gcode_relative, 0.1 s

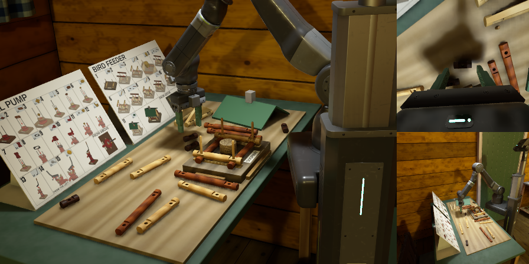R 324 438 63, 0 0 -100, 69 -72 0, 65. Base. Camera -1163 256 669, 92 10 -39, 8 -100 -6

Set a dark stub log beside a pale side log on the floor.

G91 G1 X-0.1 Y0.0 Z-8.6 A0.0 B0.0 C-0.2 S65.0
